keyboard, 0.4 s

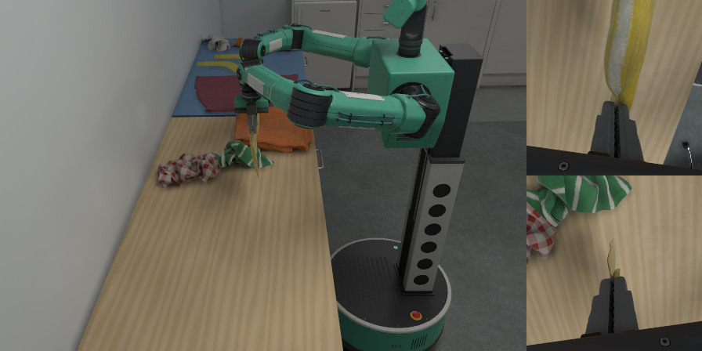R -53 773 1621, 0 100 0, 100 0 -3, 2. L -58 774 1415, -1 100 0, 100 1 -3, 2. Base. Camera 1896, -2 57 82, 100 3 0

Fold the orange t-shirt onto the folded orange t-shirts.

R> a1 f3 x2 L> a1 f3 x2
